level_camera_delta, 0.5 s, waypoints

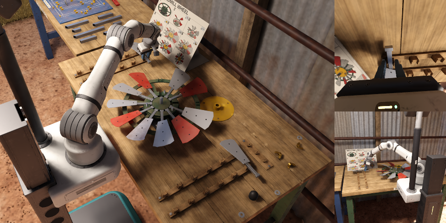R -99 1154 1510, -19 94 29, -84 0 -55, 24. Base. Camera 1202, 2 73 68, 100 -2 0

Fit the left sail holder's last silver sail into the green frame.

R500498500500500500476 B500500500
